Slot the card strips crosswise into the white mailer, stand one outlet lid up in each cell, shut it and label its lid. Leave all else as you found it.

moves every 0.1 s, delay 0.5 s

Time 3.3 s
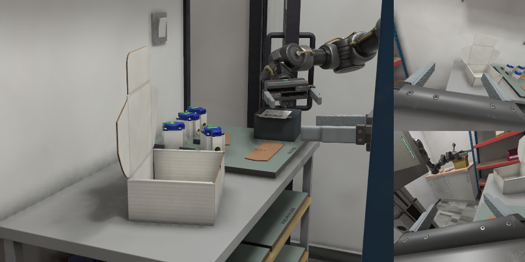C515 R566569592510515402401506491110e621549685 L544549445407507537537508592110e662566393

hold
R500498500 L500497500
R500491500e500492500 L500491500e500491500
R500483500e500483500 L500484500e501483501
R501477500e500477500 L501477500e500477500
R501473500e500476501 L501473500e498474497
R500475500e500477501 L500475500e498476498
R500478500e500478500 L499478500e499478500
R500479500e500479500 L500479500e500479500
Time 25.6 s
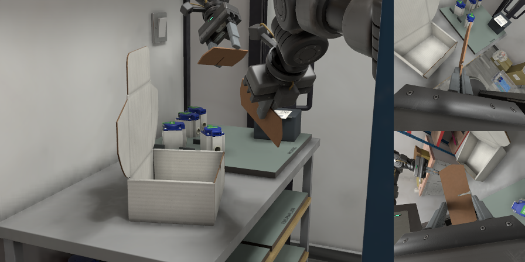C515 R521536569515560421445571544059e566494658 L534557501485571568594490532002e562513395

R509492448492512488500
R509492448492513488500
R508493449492513489500
R509496449492512490500
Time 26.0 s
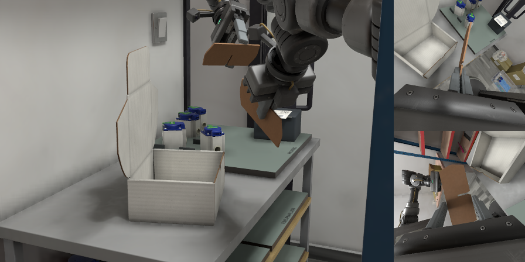C515 R526532545509547412469585543059e563504654 L534557501485571568594490532002e562513395

R511503453494508492500
R512510458496505495500
R512517464498503497500
R512519470
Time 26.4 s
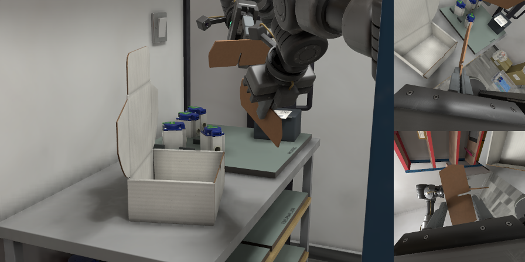C515 R529530525501538407489592537059e558514645 L534557501485571568594490532002e562513395

R509516478
R506511486
R503505493
hold
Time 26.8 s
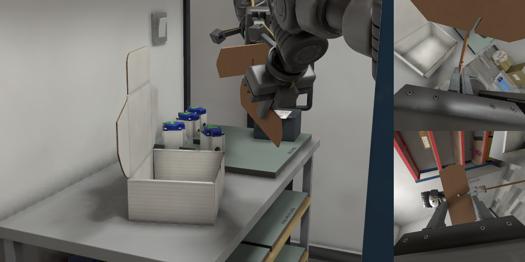C515 R533533507495532405501595532059e553524632 L534557501485571568594490532002e562513395

R500500501
hold
hold
hold
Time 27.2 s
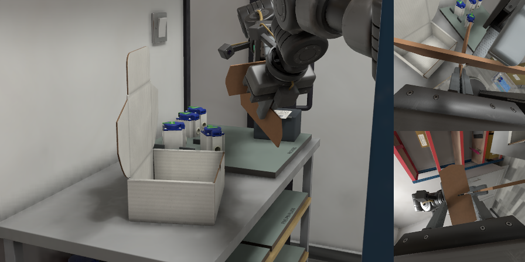C515 R536538500495532405501595532059e552529626 L534557501485571568594490532002e562513395

hold
hold
L500500500
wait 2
R500503503499501499500 L500500500
R499507505499501498500
R499514508498501498500
R499517508
R500517507e509507507
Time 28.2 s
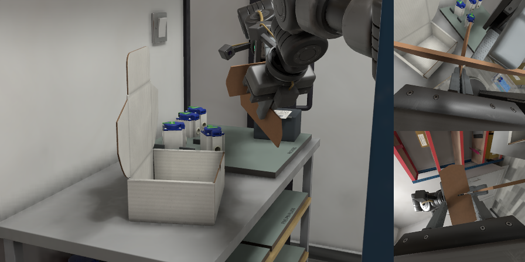C515 R536538500495532405501595532059e552529626 L534557501485571568594490532002e562513395

R500514505
R501512503
R501510502500500499500
R500511503
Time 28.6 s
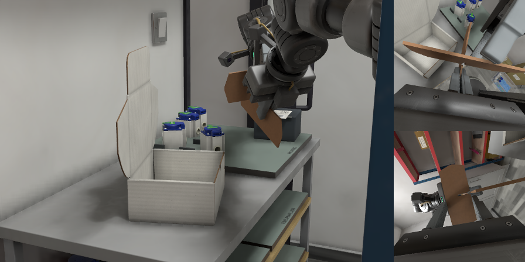C515 R536544503495529405503596529059e556533629 L533557501485572568594490532002e562513395

R500514505
R500516506
R500515505
R500513504
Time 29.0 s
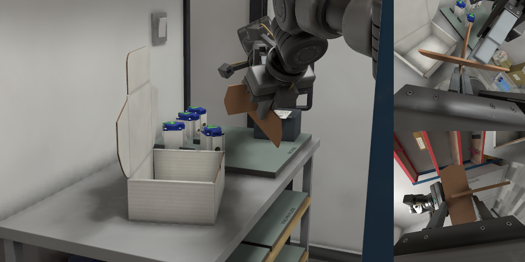C515 R536549505495529405504596529059e558535630 L533557501485571568594490532002e562513395

R500510503
R500506502
hold
R500500501
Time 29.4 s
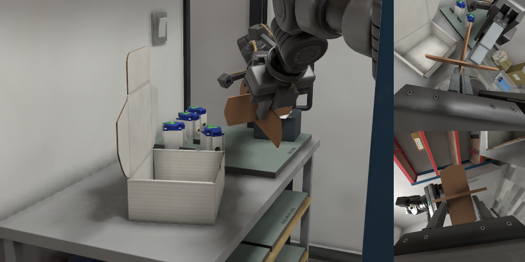C515 R536555507495529405504596529059e561538632 L533557501485572568594490532002e562513395

R500497500
hold
R501498499
hold
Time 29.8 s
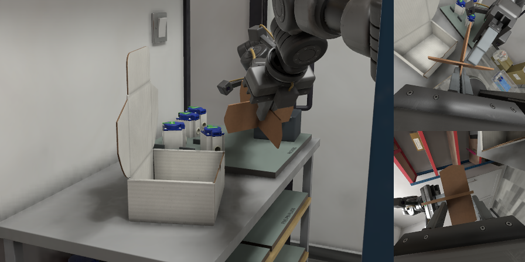C515 R536556507495529404503596529059e562539632 L533557501485572568594490532002e561513396

hold
hold
R500500500
R500500500500500500517
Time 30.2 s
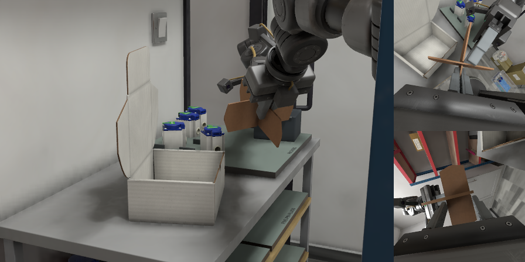C515 R536556507495530405504595530059e562538632 L533557501485572568594490532002e562513395

hold
L500500500
hold
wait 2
R501499503
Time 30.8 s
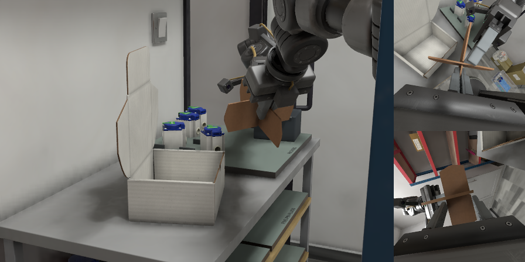C515 R536556507495530405504595530070e562538632 L533557501485571568594490532002e562513395

R504497508
R506495517
R508493526501500501500
R504496533504501502497
R493503537509501503500
R484509540513501505500 L497501501499501500500
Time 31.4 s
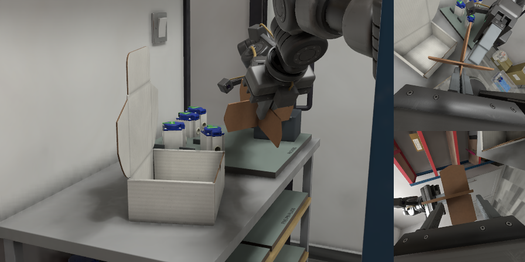C515 R536555508495530405504595530076e562538633 L533557501485571568594490532002e562513395

R479512542515502506500 L491504502498503500500
R476513544517502507500e501470519 L483508506497505501500
R476513545517502507500e500471515 L476511510495508502500
R476512546517502507500 L470513511493510502500
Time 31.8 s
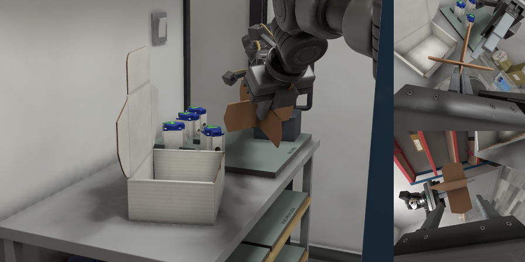C515 R537554522493536407502593536073e567532644 L534557501485571568594490532002e562513395

R476513546517502507500 L468515511492511502500
R476512545517502507500 L468514511492511502500
R477512545517503506500 L468514511493511502500
R477511545517503506500 L467514511493511502500
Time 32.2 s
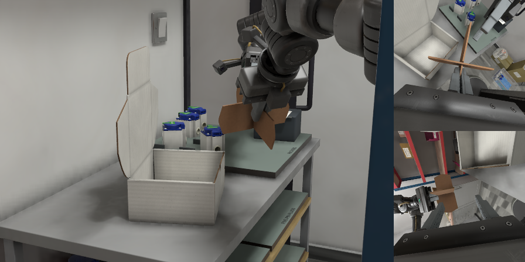C515 R528559540486555418494583556073e567521652 L527560503489574566597492525002e557512401

R477511545517502507500 L468514510493510502500
R475511547517502507500 L467514511492510503500
R476511547517502507500 L467515511492510503500
R477511546517502507500 L472513510493509502500
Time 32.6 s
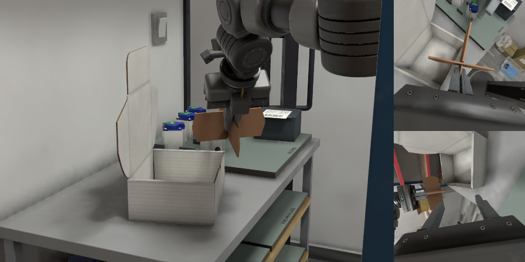C515 R519564557478570432489568573073e569513656 L515565508497580560599496511002e547509416

R476511546517503507500e500489503 L479509506495507501500
R477510545516503507500e499491501 L487504503497504501500
R477508545517503507500
R478508544517502507500 L499500499500500501500
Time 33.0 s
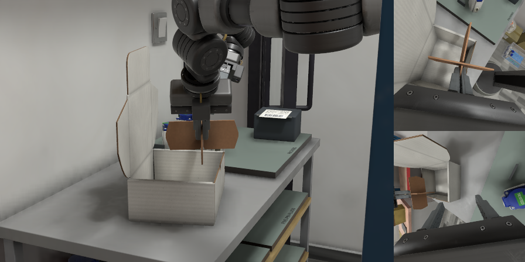C515 R508569579468583454486544589073e569508658 L499572513504587550600500493002e539504434

R479508540515502506500
R483507533512502505500
R488504523508501504500
R494502513505501502500
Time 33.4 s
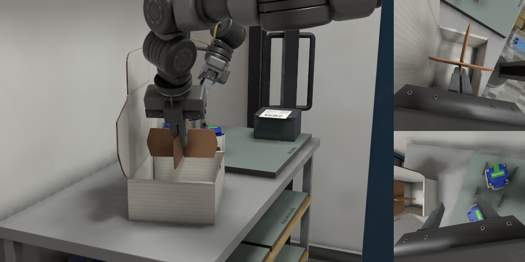C515 R497574599458587476486520597073e569505659 L493575515506589545599500486002e536501446

hold
hold
hold
R500500500
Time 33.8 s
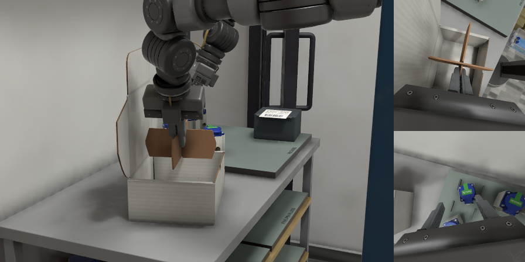C515 R490577613451587492487502599073e569505659 L493575515506589545599501486002e536501445

hold
hold
L501500500
hold
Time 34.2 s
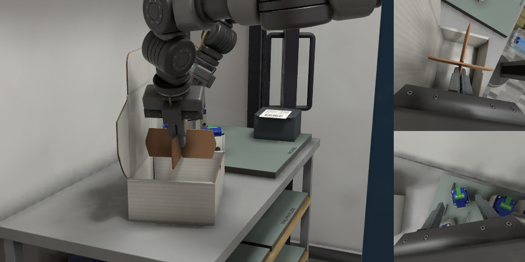C515 R490577614450587494488500599073e569505659 L493575515506589545599501486002e536501445

hold
R499504499 L500506500
R498510499 L500514500
R495519499 L499523500
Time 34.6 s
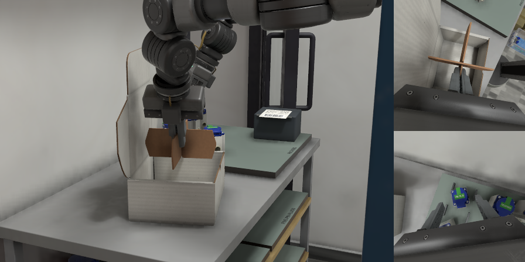C515 R490577614450587494488500599073e569505659 L493575515506589545599501486002e536501445

R492526499 L498529500
R491529499 L498533500
R491528499 L498533501
R493521499500500501500 L498531500
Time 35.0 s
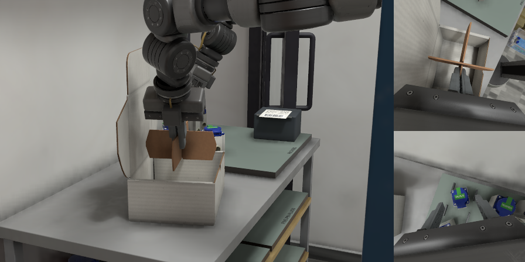C515 R489580614450587494488500599073e569506658 L493579515506589545599501486002e536503446

R495512500 L499526500
R498505500 L500519500
L500512500
hold
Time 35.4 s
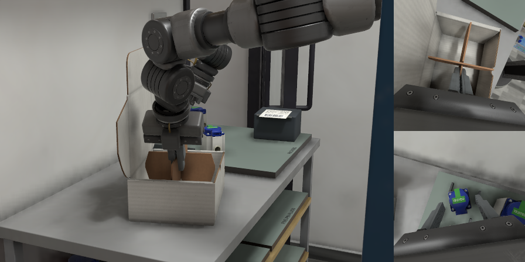C515 R485590614451587494488500599073e567512655 L493591515506589545599500486002e537510450

hold
hold
R499500499500500500475
hold
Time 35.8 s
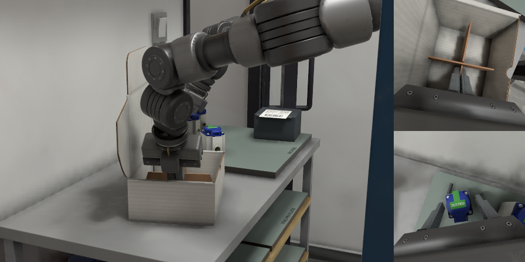C515 R484594614450586494488500599073e566514653 L492599515506589545599501486002e538515454

hold
hold
R500500500
hold
R500499500500500500494 L500502499500500500514
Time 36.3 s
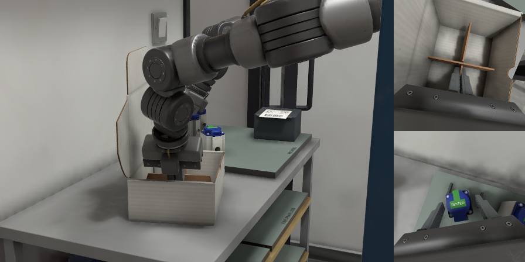C515 R484594613450586494488500599072e566514653 L492599515506589545599501486002e538515454

R500494500
R499486500 L500501499
R499473500 L500494499
R501462498 L500486496
R502458492499501499500 L500475493
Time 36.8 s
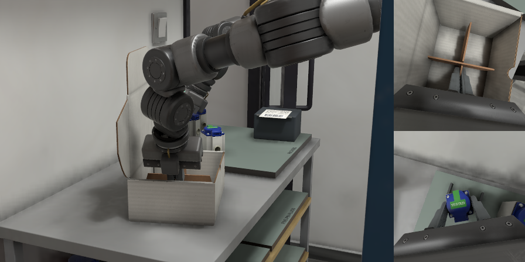C515 R484594614450586494488500599053e566514653 L492599515505589545599501486002e538515454

R503460484498503498500 L500466489500500500526
R504472470496506497500e484486487 L499460483499497500500
R506485457495508496500e479492480 L500457478499494501500
R507494449494508496500e476497473 L500455475498492502500
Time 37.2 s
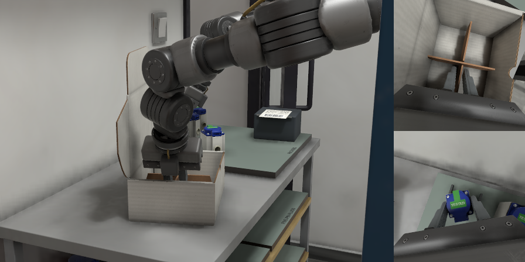C515 R484584613450586494488500599053e566509655 L492598514505589545599501486016e538513453

R508497446493509496500 L500453472498492502500
R507497447494509496500 L501453472498492502500
R506499447495508496500 L500453472498491502500
R504499447497507498500e475493460 L494455471498491502500e508469475
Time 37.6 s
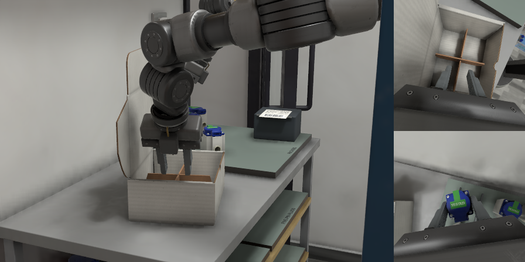C515 R485572605452587493494505600053e560503651 L492584509504590544599501489042e537505441

R502501447498506499500e475484457 L487459469499492501500e506468481
R498501447501504500500e475482450 L475470468500494499500
R496503448504502501500e477484444 L465482469502495498500
R493504450506500503500e481486439 L460495475502497497500
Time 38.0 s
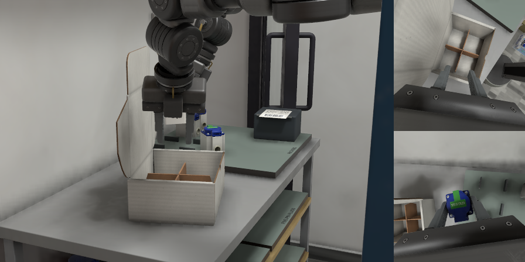C515 R489571580457590491509514599053e550504637 L492562496494591541600505503042e540494426

R491505451507499504500 L461502480502499497500e488488541
R491504454508499504500 L470504488502500498500e489491541
R494503460507499503500e495492441 L481501493e493497532
R496501470505499503500e498490456 L492501496500500500500e496501520
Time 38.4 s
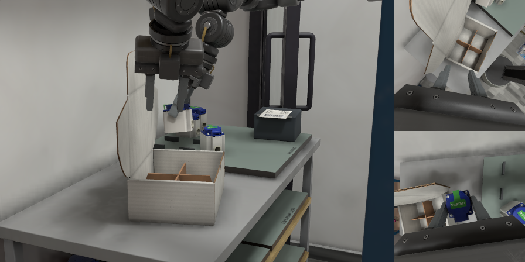C515 R489571560457590494515514598053e540497616 L484549485490591540599505512042e541484423

R497500482503500502500 L498500498
R499500492502500501500
hold
hold
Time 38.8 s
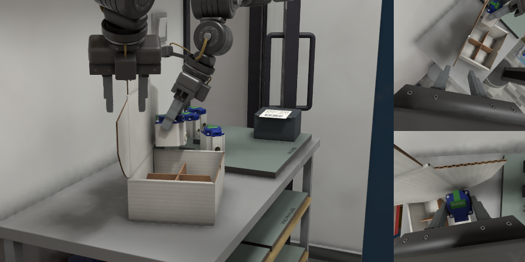C515 R484574538452588504514503599053e535494590 L469549477493590544599501514042e537480439

hold
hold
hold
R501500499
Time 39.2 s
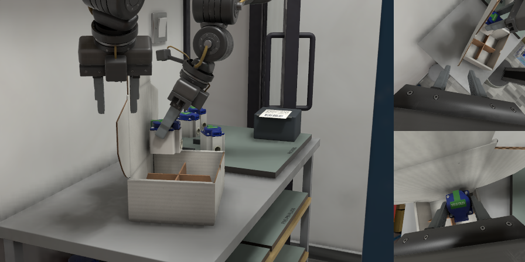C515 R484574533450587507513500599053e535493583 L469549476493590543599501514042e537480441

hold
hold
hold
R500505500
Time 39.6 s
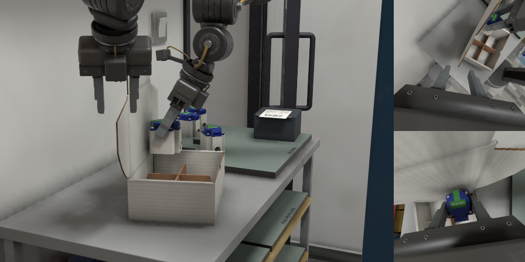C515 R484574533450587507513500599053e535493583 L469549477493590543599501514042e537480441

R499512500
R498522500499499500500
R497528500
R498531501
